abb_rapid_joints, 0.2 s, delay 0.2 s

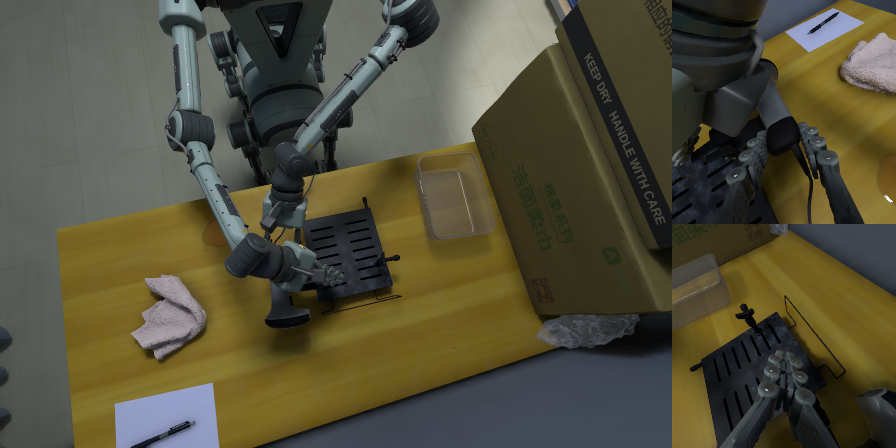R joints 80 10 -36 40 -106 85 -23, 792 -33 118, 23 64 -74, 73 -62 -30, 0. L joints 119 -1 -124 74 89 -39 59, 729 -144 106, 64 -27 -72, -41 -91 -2, 39. Torso joints 219. Camera 854 -126 886, -22 16 -96, 26 96 10
T_ROB_R: MoveAbsJ [80.3,9.6,-36.2,40.1,-105.6,85.0,-22.5], vmax, fine, tool0;
T_ROB_R: g_MoveTo 0.0;
T_ROB_L: MoveAbsJ [118.6,-1.1,-123.8,73.7,89.3,-38.9,59.0], vmax, fine, tool0;
T_ROB_L: g_MoveTo 39.1;
Set_torso [218.7];

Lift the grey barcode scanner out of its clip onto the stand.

T_ROB_R: MoveAbsJ [82.6,9.3,-36.5,38.4,-105.5,86.3,-22.3], vmax, fine, tool0;
T_ROB_R: g_MoveTo 0.1;
T_ROB_L: MoveAbsJ [118.4,-2.4,-123.4,72.8,88.8,-39.3,59.9], vmax, fine, tool0;
T_ROB_L: g_MoveTo 30.2;
